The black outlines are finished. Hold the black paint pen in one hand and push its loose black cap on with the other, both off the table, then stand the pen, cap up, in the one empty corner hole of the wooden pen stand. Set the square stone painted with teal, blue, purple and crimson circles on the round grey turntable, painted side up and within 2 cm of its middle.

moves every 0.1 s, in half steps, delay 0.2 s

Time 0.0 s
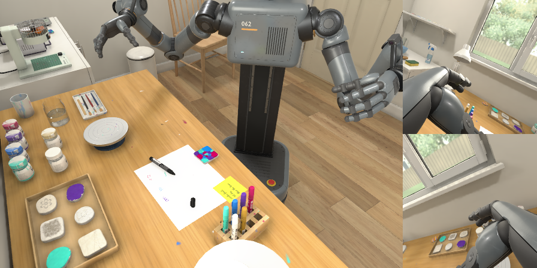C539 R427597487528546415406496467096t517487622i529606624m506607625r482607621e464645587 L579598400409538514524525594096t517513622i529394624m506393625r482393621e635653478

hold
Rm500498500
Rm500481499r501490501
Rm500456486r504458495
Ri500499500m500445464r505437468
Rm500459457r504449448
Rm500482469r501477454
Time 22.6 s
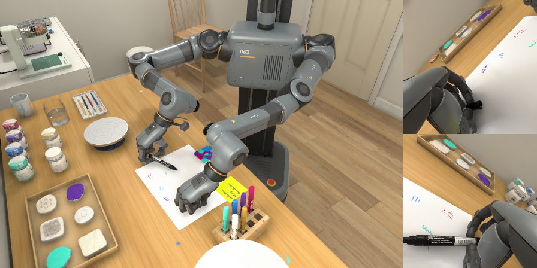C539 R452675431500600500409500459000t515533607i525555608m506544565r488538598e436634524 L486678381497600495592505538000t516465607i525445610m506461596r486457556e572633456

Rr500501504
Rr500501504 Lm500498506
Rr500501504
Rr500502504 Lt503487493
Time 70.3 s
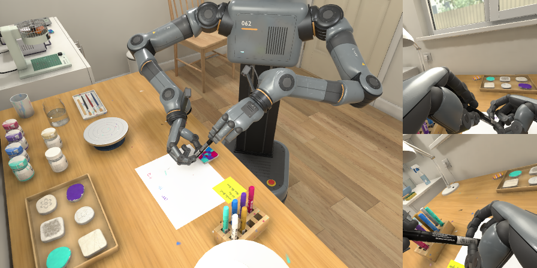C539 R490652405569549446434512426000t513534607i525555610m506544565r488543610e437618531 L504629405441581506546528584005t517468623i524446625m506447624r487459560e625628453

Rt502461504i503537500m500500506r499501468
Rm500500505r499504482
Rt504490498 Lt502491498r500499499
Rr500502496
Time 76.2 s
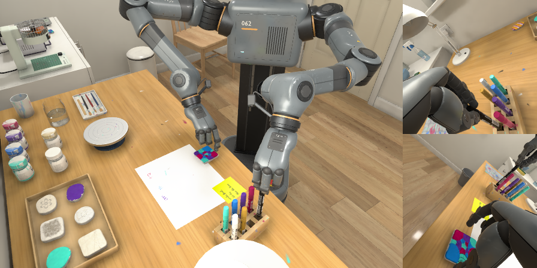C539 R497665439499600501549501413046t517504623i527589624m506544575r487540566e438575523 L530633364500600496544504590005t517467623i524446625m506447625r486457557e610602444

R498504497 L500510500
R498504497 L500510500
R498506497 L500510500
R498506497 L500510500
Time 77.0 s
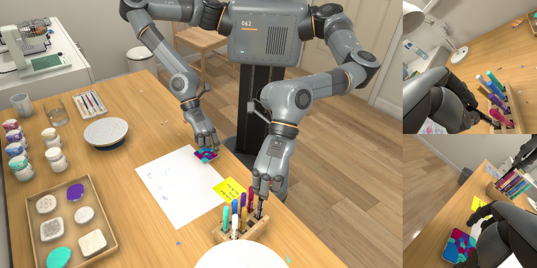C539 R496667437499600501549501413046t517504623i527589624m506544575r487540566e438576522 L530638363500600496544504590005t517467623i524446625m506447625r486457557e610604444

R498504497 L500512500
R498504497 L501512502
R498504497 L500510500
R498504497 L500508500
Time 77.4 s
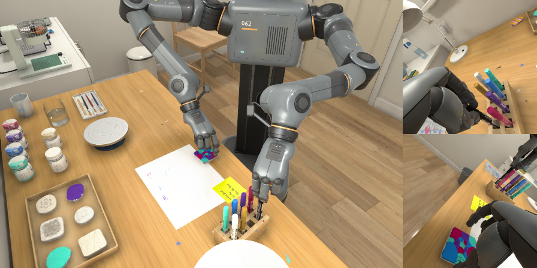C539 R496668436499600501549501413046t517504623i527589624m506544575r487540566e439576521 L530641363500600496544503590005t517467623i524446625m506447625r486457557e610605444

R498504497 L500510500
R498506497 L500510500
R501506497 L500510500
R501504497 L498510501
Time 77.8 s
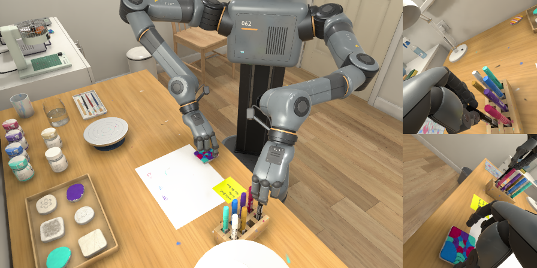C539 R496669435499600501549501413046t517504623i527589624m506544575r487540566e439577520 L530643363500600496544504590005t517467623i524446625m506447625r486457557e610606445

R499504498 L501512502
R499506498 L501512502
R500498500 L500498500
hold
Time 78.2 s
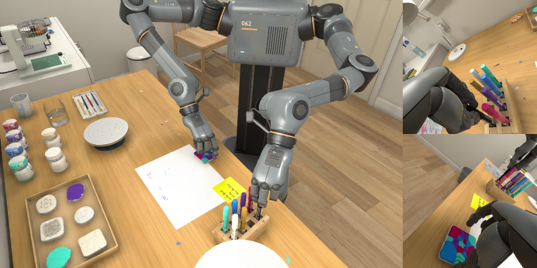C539 R495670435499600501549501413046t517504623i527589624m506544575r487540566e439577519 L530645363500600496544504590004t517467623i524446624m506447624r486457557e610607445

R499498498
hold
L501500502
hold
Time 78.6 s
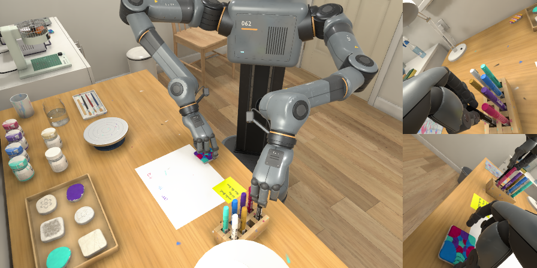C539 R495670435499600501549501413046t517504623i527589624m506544575r487540566e439577519 L529645363500600496544504590005t517467623i524446624m506447625r486457557e610607445

Lt501492498i499507498m500501499
R499504498 Lt500497499i500502499m500500499
R499506498 Lt500501500i500499500m500499500
R500508500 Lt500501500m500499500
R500508500 Lt500502500i500499500m500498501
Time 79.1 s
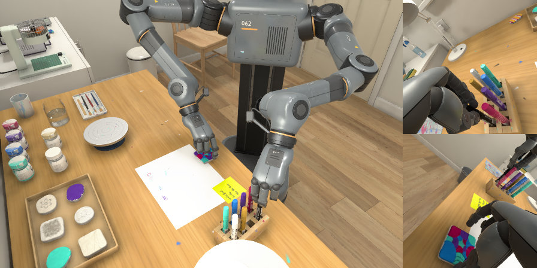C539 R495670435499600501549501413046t517504623i527589624m506544575r487540566e439578519 L530645364500600496544504590005t517468623i524446625m506446624r486457557e610607445

R500508500 Lt500502500i500498500m500497500
R500508500 Lt500506500i501492500m500492500r500501501
R500508500 Lt500506500i501489500m500489500r500501505
R502508499 Lt500503500i501492500
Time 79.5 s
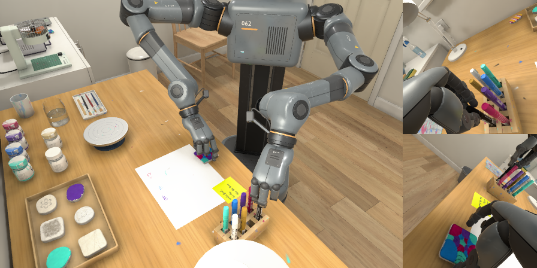C539 R495672434499600501549501413046t517504623i527589624m506544575r487540566e439579519 L530645364500600496544504590010t517470623i524444625m506444625r486457557e610607445

R502508499 Lt500499500m500496500r500501505
R500508500 Lr500501505
R498508501 Lr500501504
R500508500 Lr500501503
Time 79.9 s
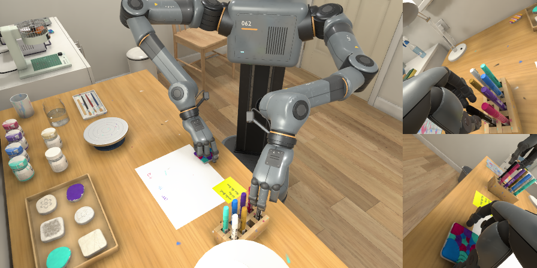C539 R495674434499600501549501413046t517504623i527589624m506544575r487540566e439580518 L530645364500600496544504590024t517474623i525434625m506434625r487458562e610607445

R500500500i500500501
hold
hold
hold
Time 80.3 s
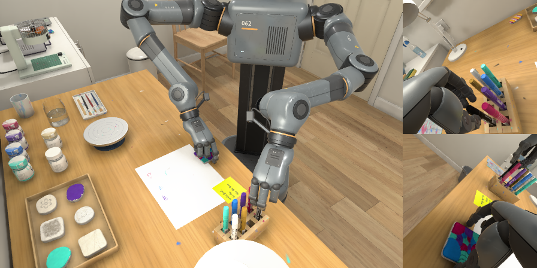C539 R495674434499600501549502413047t517503623i527589625m506544575r487540566e439581518 L530645364500600496544504590023t517473623i525434625m506434624r487460566e610607445

hold
hold
R500502500
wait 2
R498504501t500506501i500496500 L500478500
Rt500511501i499490500 L501454502
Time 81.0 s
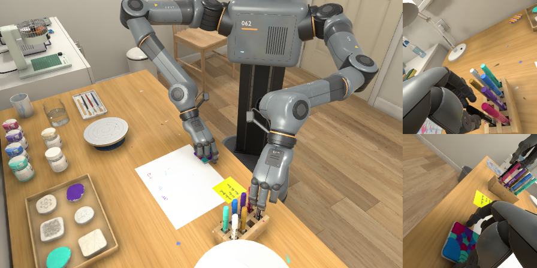C539 R495674434499600501549501413047t517504623i527589625m506544575r487540566e439581518 L530645364500600496544504590023t517473623i525434625m506434624r487460566e610607445

Rt500511500i499489500 L507438515
Rt500503500i500499500 L517436530
Rt500506500i500497500m500500497r500500498 L529452550
Rt501511500i500493500r500500497 L537472566
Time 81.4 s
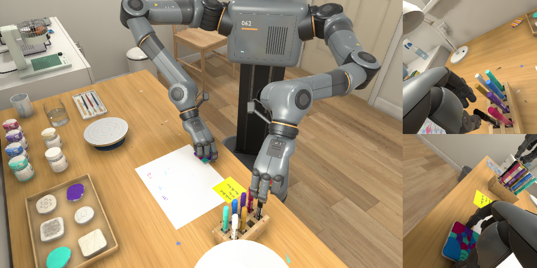C539 R495674434499600501549501413041t517507624i527584625m506544575r487540566e439581518 L530637365499600496544504590023t517473623i525434625m506434624r487460566e611604444

Rm500500497r500500497 L537484566e569502511
Rt500513499i499490499m500500497r500500497 L533488560
Rt501512499m500500497r500500497 L525490550
Rt501512499i499489499m500500497r500500497 L519494538
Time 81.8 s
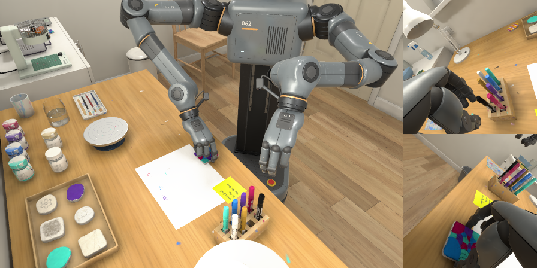C539 R495674434499600501549501413040t517508624i527584625m506544571r487540563e439581518 L538628379499600495544504590023t517473623i525434625m506434624r487460566e628604446

Rt501513499i499489499m500500497r500500497 L510498520
hold
Rt501514499m500500497r500501498 L500500500
R500504500
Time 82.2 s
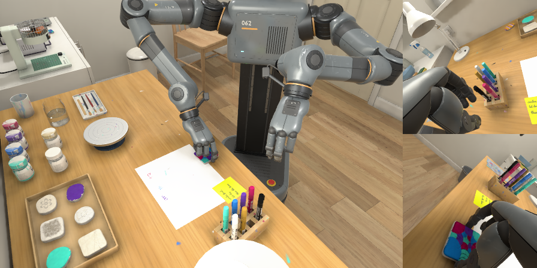C539 R495674434499600501549501413039t516508623i527583625m506544568r487540560e439581518 L541627386499600496544504590023t517473623i525434625m506434624r487460566e632605448

Rm500500497r500501498
R500498500
R500492500
R500486500499498498500t503513500i499488499m500501499r500502499
